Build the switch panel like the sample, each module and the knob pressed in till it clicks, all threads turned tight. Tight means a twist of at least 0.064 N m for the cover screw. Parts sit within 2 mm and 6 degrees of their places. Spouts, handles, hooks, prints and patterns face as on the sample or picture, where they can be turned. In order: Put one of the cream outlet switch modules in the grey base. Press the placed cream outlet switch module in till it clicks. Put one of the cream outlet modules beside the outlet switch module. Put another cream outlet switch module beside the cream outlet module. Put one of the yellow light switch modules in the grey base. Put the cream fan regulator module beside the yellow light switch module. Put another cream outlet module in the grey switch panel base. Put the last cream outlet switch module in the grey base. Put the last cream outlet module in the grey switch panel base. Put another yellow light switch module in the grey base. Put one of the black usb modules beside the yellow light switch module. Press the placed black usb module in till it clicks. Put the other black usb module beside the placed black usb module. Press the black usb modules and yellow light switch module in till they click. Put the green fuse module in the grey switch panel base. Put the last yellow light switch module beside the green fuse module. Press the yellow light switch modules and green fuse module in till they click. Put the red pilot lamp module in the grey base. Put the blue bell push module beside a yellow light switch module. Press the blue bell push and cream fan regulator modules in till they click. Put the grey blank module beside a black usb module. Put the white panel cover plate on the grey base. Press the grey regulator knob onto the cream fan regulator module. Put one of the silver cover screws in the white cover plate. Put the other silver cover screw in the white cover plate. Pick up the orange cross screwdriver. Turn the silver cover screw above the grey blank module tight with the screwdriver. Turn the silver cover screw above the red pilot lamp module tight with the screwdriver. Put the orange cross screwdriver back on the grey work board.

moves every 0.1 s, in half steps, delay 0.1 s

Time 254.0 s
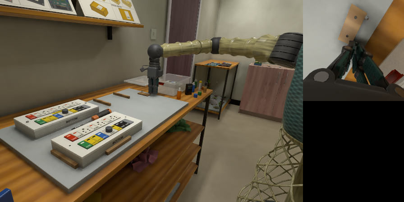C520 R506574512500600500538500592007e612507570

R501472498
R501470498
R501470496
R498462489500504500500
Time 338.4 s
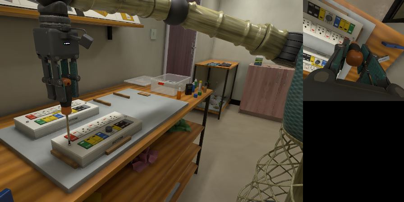C520 R447532357500600500452499412029e522471452

R500506500500608500500
R500506500501608498500
R500506500501606498500e505480491
R502506501502606501500
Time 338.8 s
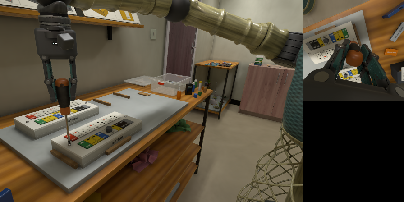C520 R447532357500600500404500472029e523468451

R503506499502606501500
R501506498501608498500
R500506500501608498500
R503506499501606498500
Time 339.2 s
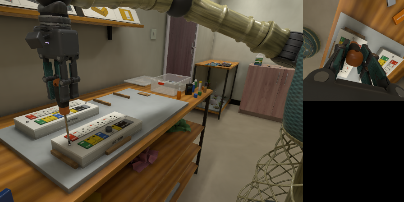C520 R447532357500600500413500549029e524463450

R503506499501606498500
R501506498501606498500
R501506498501606498500
R501506498501608498500
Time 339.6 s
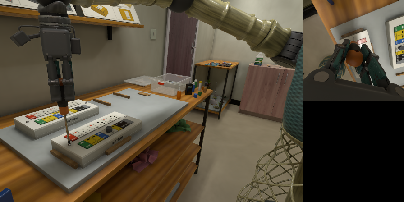C520 R447532358499600500474500596029e526459448

R501506498500608500500
R503504499500606500500e510474482
R501504498500606500500
R501504498500608500500
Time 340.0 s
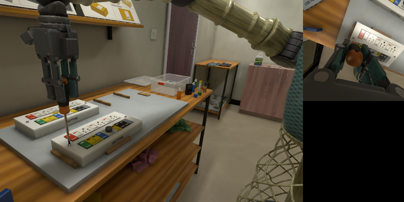C520 R447532358500600500559500581029e528453444

R501504498500606500500
R501504498500606500500
R501504498500602500500
R501504498500586500500
